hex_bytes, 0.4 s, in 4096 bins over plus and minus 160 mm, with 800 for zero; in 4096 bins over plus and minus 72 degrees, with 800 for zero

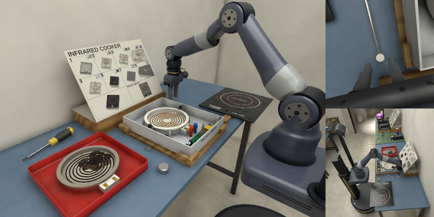R 54 422 979, 1 100 -1, -60 0 -80, 36. Base. Camera 466, 0 45 89, 100 0 0

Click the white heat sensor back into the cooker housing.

8017FE8347FE7FE81EACB800800800
